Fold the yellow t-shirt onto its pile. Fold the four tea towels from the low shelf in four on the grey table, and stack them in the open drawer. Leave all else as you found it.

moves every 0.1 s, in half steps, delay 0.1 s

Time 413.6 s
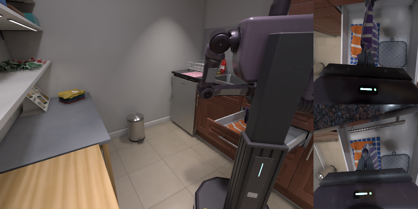C523 R713624526505596528544523413004e681578426 L680622509528588537544523413005e575575476

hold
hold
hold
R500498500
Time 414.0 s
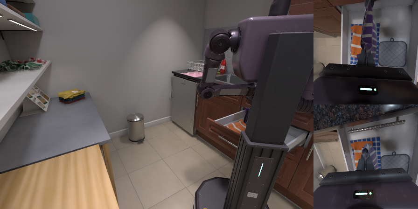C523 R713624526505596528544523413004e681578426 L680622509528588537543523413005e575575476

hold
R498498500
hold
hold
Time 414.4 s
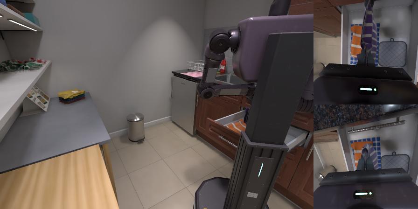C523 R713624526505596528544523413004e681578426 L680622509528588537543523413005e575575476

hold
R499504498 L498504500
R499516498e504518501 L498518500e501520496
R498532500e504536501 L499534498e501538496
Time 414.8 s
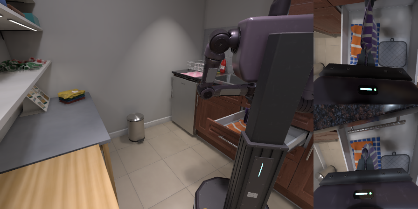C523 R713625526505596528544523413004e681578426 L680623509528588538543523413005e575575476

R499544498e501544502 L499546498e500544498
R498548500e499542504 L499546498e500542498
R498544500e500540502 L499542498e500542498
R499538498e501540502 L499538498e500540498
